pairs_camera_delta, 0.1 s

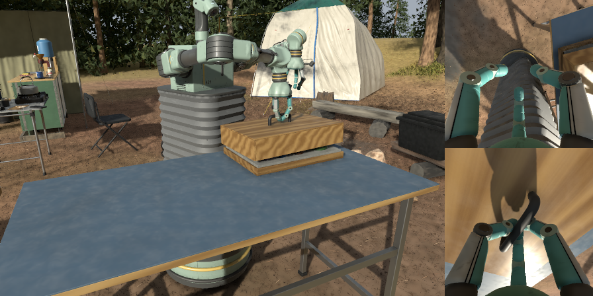R 242 -125 1297, 8 95 29, 42 23 -88, 0, tips 0 -9 145, 6 1 145, -4 1 145. L 374 -321 1635, 1 95 31, 61 24 -76, 42, tips 0 29 147, 25 -14 147, -26 -15 147. Base. Camera 462, -2 -95 -32

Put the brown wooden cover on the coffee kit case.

R: position x=+1 y=+9 z=+3 rotation rx=+0.0 ry=+0.0 rz=-0.1 grip=+28 thumb thumb_x=+0 thumb_y=+22 thumb_z=-14 index index_x=-28 index_y=-14 index_z=-25 middle middle_x=+29 middle_y=-16 middle_z=-26 | L: position x=+0 y=+0 z=+0 rotation rx=+0.1 ry=+0.0 rz=-0.1 grip=+1 thumb thumb_x=+0 thumb_y=+0 thumb_z=+0 index index_x=+0 index_y=+0 index_z=+0 middle middle_x=+0 middle_y=+0 middle_z=+0 | base forward=+0 left=+0 turn_left=+0.0
